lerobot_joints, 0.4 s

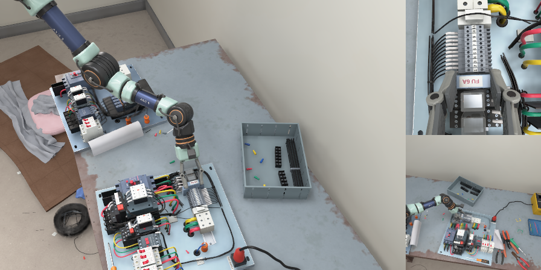R joints -47 33 50 -30 -60 -124, 494 382 830, 60 0 -80, 1 -100 0, 41. Torso joints 325. Base. Camera 1247 176 1943, -63 20 -75, 29 96 1
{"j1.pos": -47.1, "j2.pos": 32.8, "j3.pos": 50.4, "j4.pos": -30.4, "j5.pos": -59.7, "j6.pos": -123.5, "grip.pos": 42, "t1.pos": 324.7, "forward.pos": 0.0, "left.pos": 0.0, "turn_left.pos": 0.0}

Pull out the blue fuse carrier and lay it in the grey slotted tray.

{"j1.pos": -47.2, "j2.pos": 31.1, "j3.pos": 60.0, "j4.pos": -28.6, "j5.pos": -66.8, "j6.pos": -127.8, "grip.pos": 30, "t1.pos": 324.8, "forward.pos": 0.0, "left.pos": 0.0, "turn_left.pos": 0.0}
